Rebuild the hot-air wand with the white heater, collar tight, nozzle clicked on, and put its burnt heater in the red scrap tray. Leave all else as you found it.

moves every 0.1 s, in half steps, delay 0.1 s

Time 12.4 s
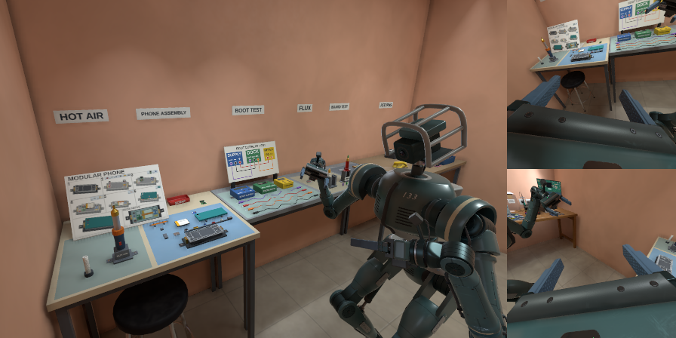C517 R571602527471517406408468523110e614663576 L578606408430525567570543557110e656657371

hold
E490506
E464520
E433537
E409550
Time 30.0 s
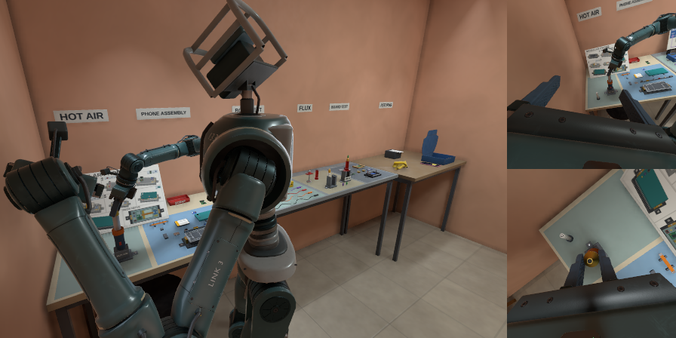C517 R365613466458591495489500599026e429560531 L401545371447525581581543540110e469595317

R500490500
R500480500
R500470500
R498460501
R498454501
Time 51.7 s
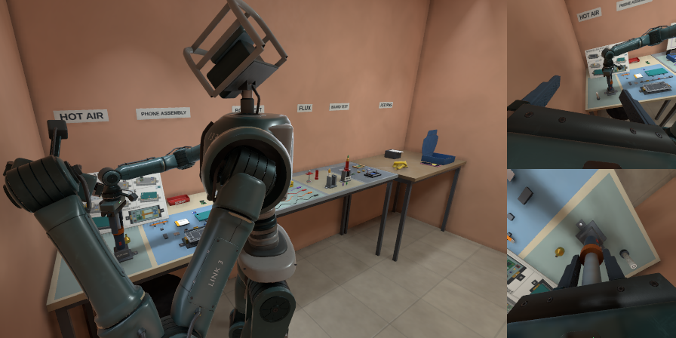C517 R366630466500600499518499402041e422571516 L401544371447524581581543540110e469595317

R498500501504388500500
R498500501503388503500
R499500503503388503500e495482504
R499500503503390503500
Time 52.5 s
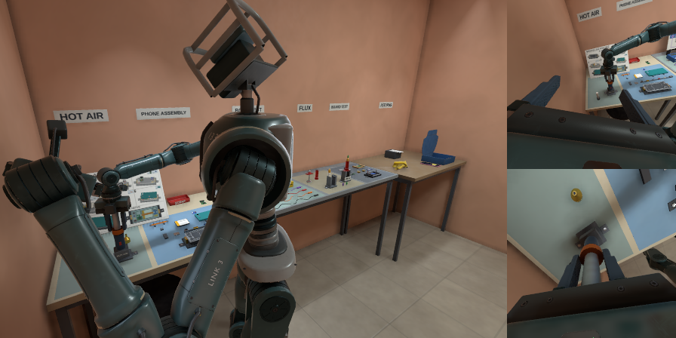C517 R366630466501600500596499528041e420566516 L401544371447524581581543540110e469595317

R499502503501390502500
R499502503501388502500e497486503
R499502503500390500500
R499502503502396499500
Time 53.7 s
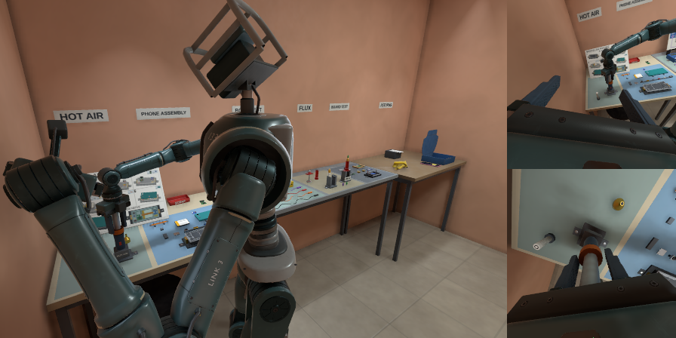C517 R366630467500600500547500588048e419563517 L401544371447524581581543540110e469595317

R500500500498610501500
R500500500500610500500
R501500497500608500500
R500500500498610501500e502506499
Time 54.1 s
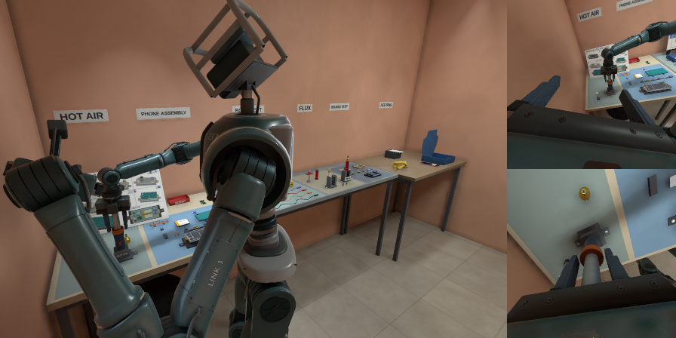C517 R366630466500600500597500525048e420566517 L401544371447525581581543540110e469595317

R500500500498610501500
R500500500498610501500
R499500498498610501500
R500500500500610500500e503508497
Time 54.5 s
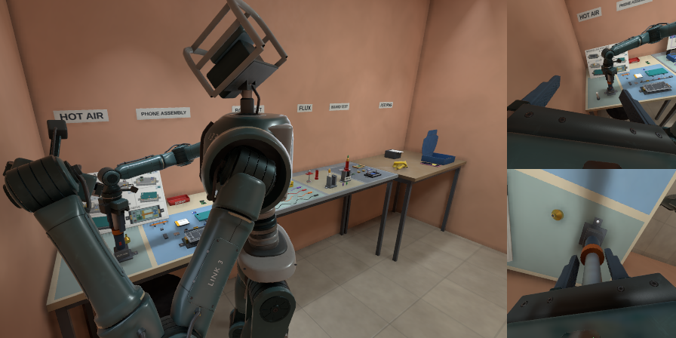C517 R366630467500600500584500446048e421568516 L401544371447525581581543540110e469595317

R500500500500610500500
R500500500498610501500
R500500500498610501500
R500500500498610501500e503510497
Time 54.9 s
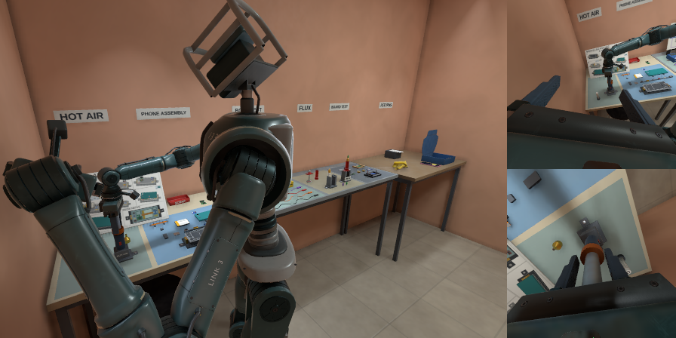C517 R366630467500600500517500401048e422570516 L401544371447525581581543540110e469595317

R499500498498610501500
R500500500498608501500
R500500500498608501500
R500500500498608501500e502512495
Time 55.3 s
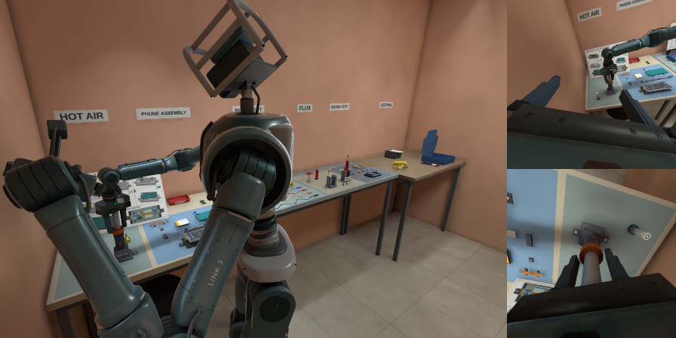C517 R366630467500600500439500421048e423573515 L401544371447525581581543540110e469595317

R499500498500608500500
R500500500500608500500
R500500500498610501500
R500500500498606501500e505512496
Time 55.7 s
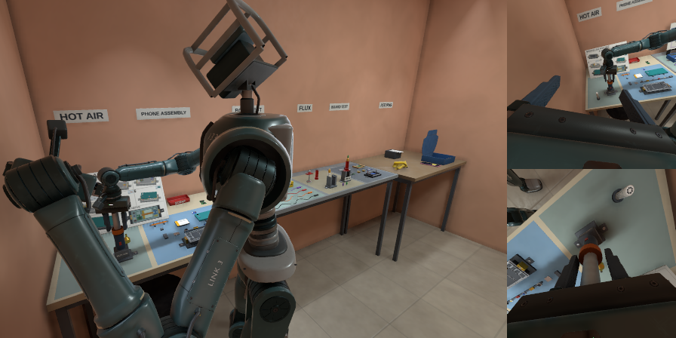C517 R366630467500600500400500491048e424577513 L401544371447525581581543540110e469595317

R500500500498582501500
R500500500500552500500
R502500499500528500500
R500500500
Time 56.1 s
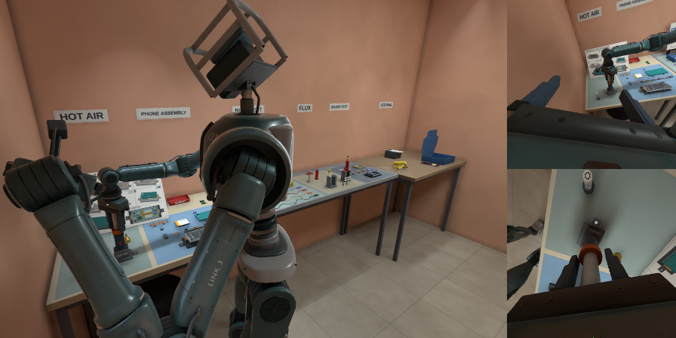C517 R366630466500600500410500544048e425579512 L401544371447525581581543540110e469595317

hold
hold
R500500500500480500485
R500500500500458500500
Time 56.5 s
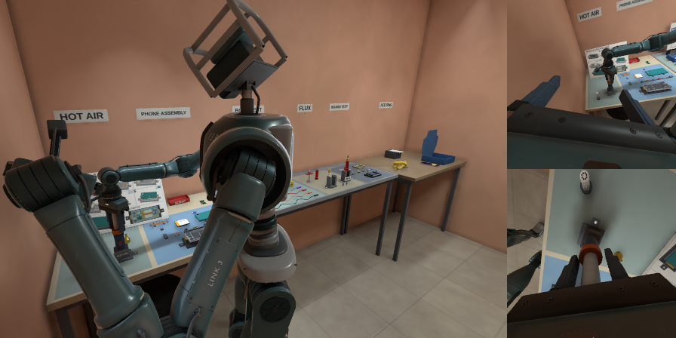C517 R366630466500600500410500544048e425579512 L401544371447525581581543540110e469595317

R500500500500430500500
R498500501502404499500
R498500501503392501500
R497500503503390501500e493478509
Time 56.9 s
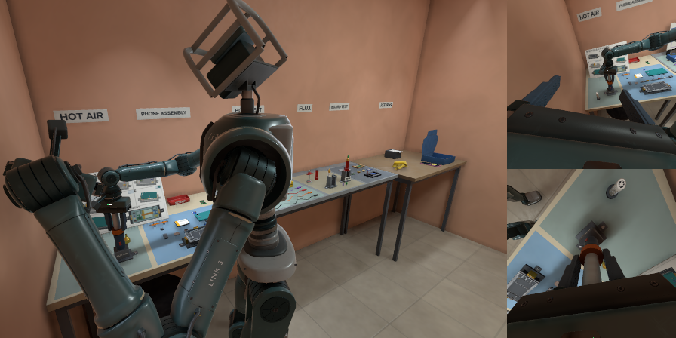C517 R367630466500600500401500487041e424578513 L401544371447525581581543540110e469595317

R497500503502388499500
R497500503502390499490
R497500503502390499500
R497500503503390501500
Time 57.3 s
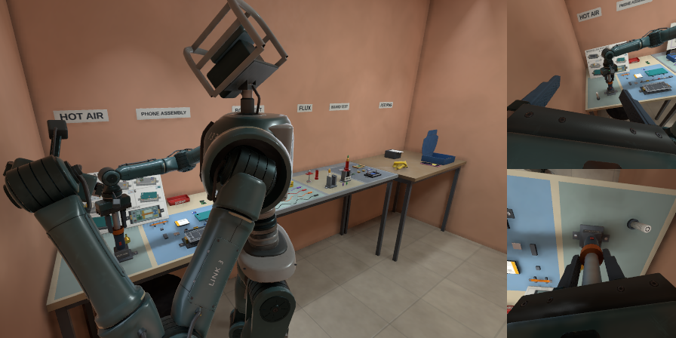C517 R367630466500600499443499418041e423574515 L401544371447524581581543540110e469595317

R496500502503390501500
R496500502504390500500
R496500502504390500500e493480503
R496500502504392500500
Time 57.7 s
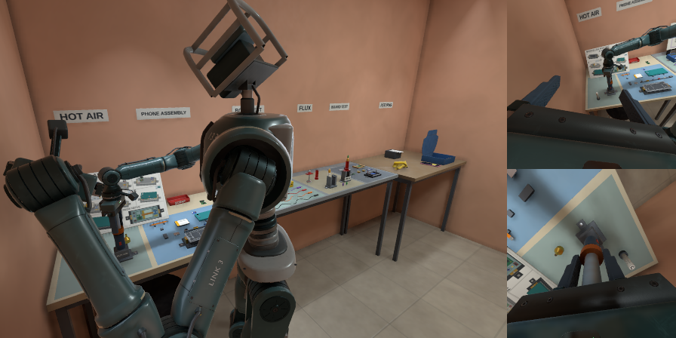C517 R367630466501600498522498402041e422571516 L401544371447525581581543540110e469595317

R496500502505390502500
R496500502503390503500
R496500502503390503500
R498500501503390503500
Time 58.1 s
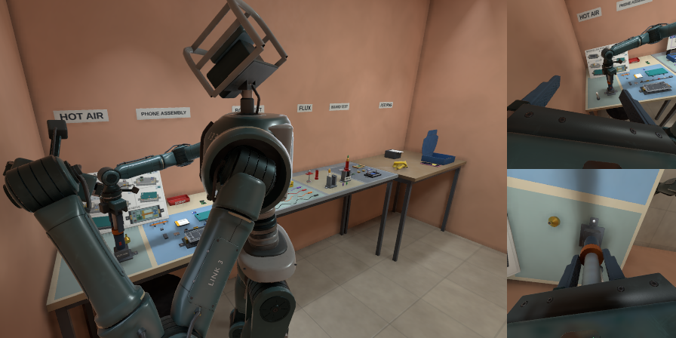C517 R366630466501600499586498449041e421568516 L401544371447525581581543540110e469595317

R498502501502390504500
R498502501502390504500e496484506
R498502501501390502500
R499502503501390502500
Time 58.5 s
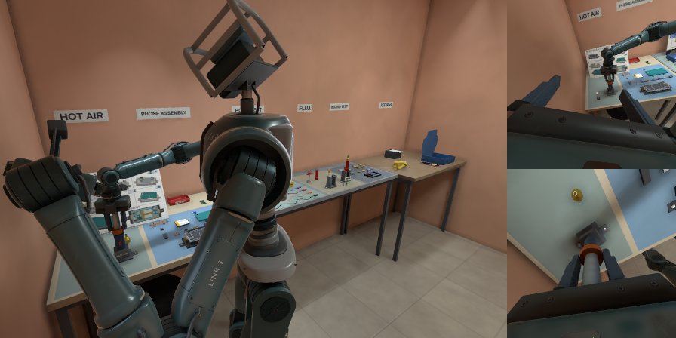C517 R366629466501600500595499530041e420565516 L401544371447524581581543540110e469595317

R499502503501392502500
R499502503501390502500
R501502502500390500500
R501502502502396499500
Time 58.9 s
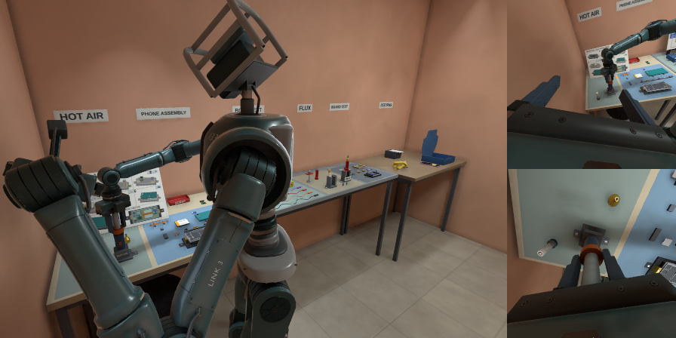C517 R366629466500600500542500591041e419564517 L401544371447524581581543540110e469595317

R499502503502418499500
R501502502502446499500
R501502502500474500500
R499502503500492500500
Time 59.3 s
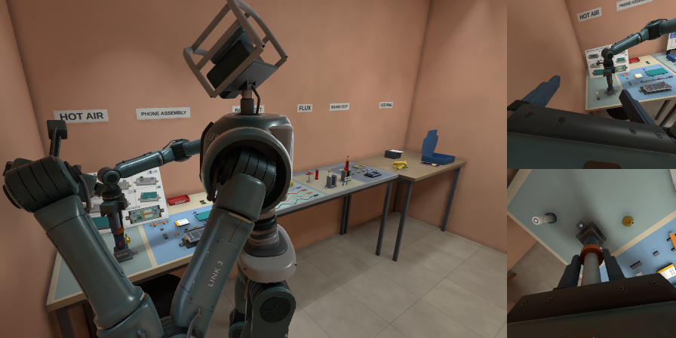C517 R366629466500600500491500600041e419563517 L401544371447524581581543540110e469595317

hold
hold
R500500500500500500500 L500498500
hold
hold
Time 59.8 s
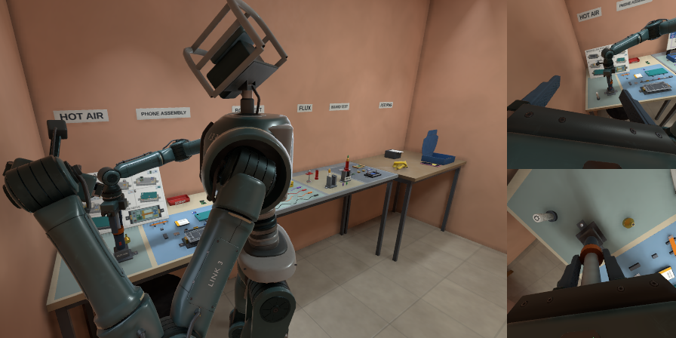C517 R366629466500600499489501599041e419563517 L401544371447524581581543540110e469595317

hold
R500500500500500500510
R500500500500500500508
hold
R500500500
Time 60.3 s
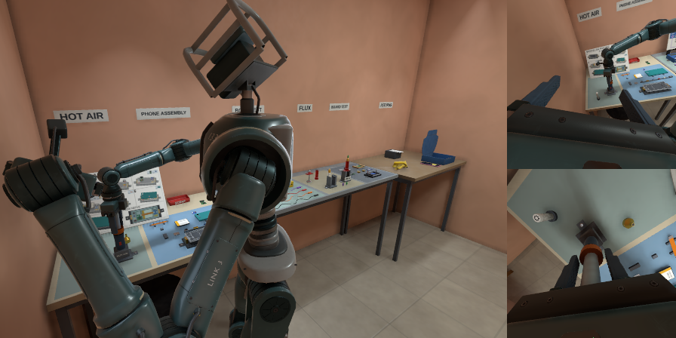C517 R366629466500600499489501599049e419563517 L401544371447525581581543540110e469594317

R500500500499500503497
R500496500499500507500
R498492501500502515500
R498486501499502522500
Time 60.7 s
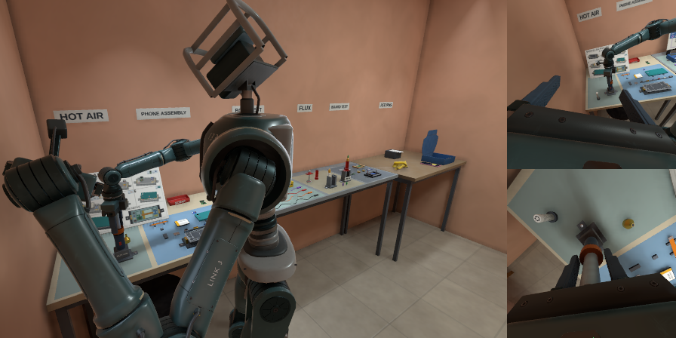C517 R366629466498600499489501599046e420562518 L401544371447525581581543540110e469594317

R498482501497500528500
R497478499494498531500
R499478498494500531500
R499478498496500530500
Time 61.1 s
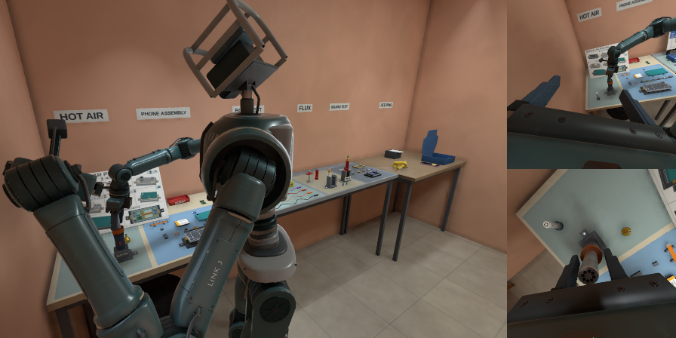C517 R365625466478597497489500599046e424562525 L401544371447525581581543540110e469594317

R499480498497500528489
R499486498497500519500
R499490498498500512500
hold
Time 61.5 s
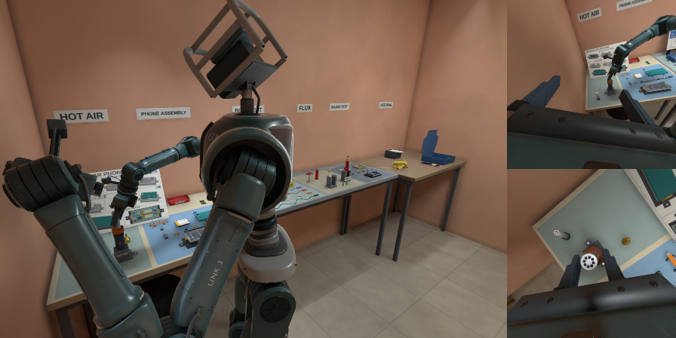C517 R365621466459591495489500599035e429561530 L401544371447525581581543540110e469594317

hold
R498500501500500500481
hold
R500500500
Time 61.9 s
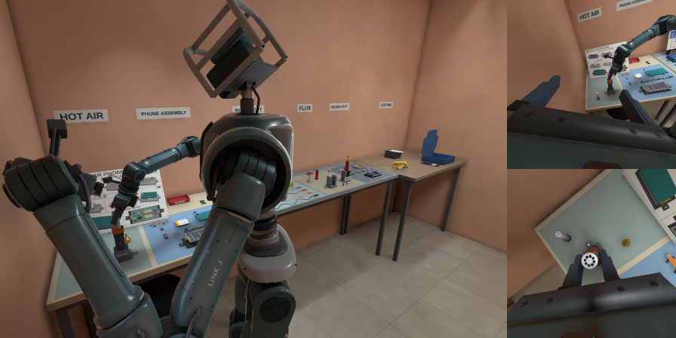C517 R365621466457590495489500599026e429561530 L401544371447525581581543540110e469594317

hold
hold
R500496500
R501490502500500500490
R500488500
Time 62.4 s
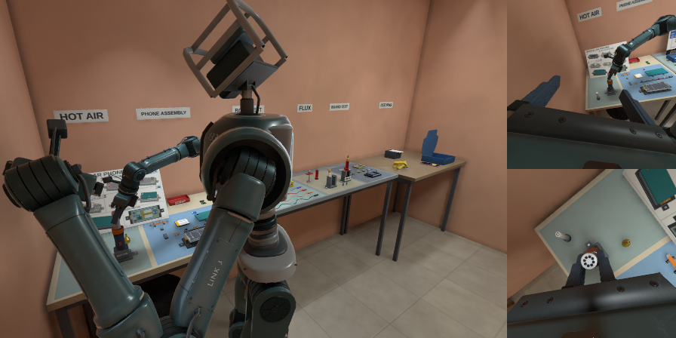C517 R365620466457590495489500599023e429561531 L401544371447525581581543540110e469594317

R500492500
R500496500
hold
hold
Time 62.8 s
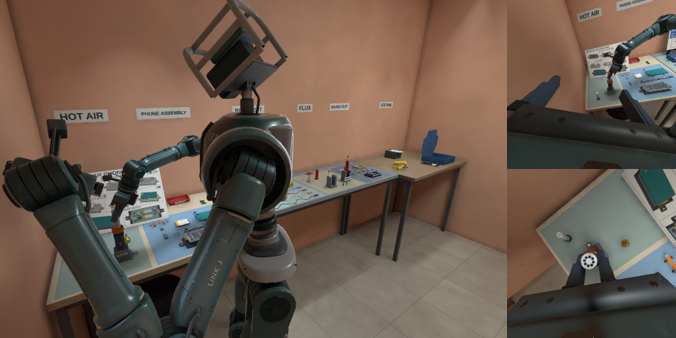C517 R365619466457590495489500599022e429560531 L401544371447525581581543540110e469594317

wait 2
R500480500
R500456500
R498434501
R500424500
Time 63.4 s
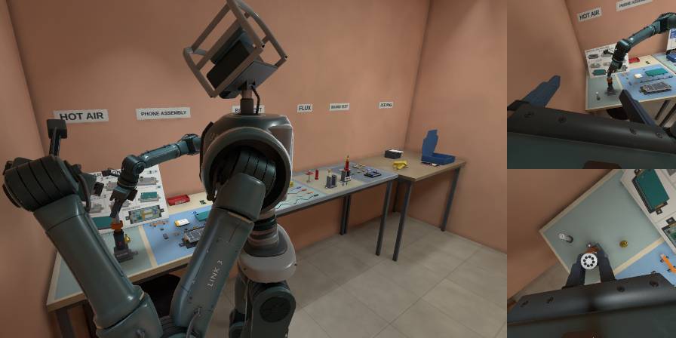C517 R365612466457590495489500599022e429559531 L401544371447525581581543540110e469594317

R501432502
R501452502
R498476501
hold
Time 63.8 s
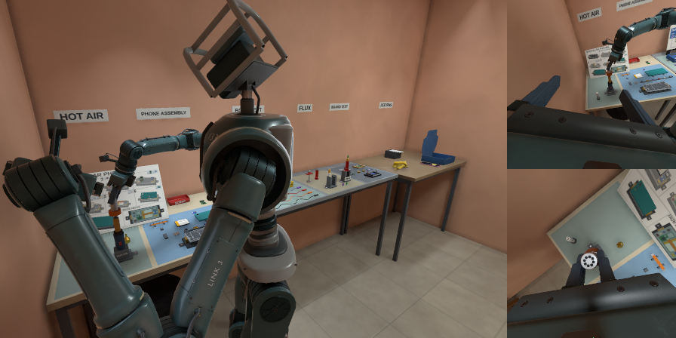C517 R365599466457590495489500599022e428554532 L401544371447525581581543540110e469594317

hold
hold
R490496513
R476492525
R460502543
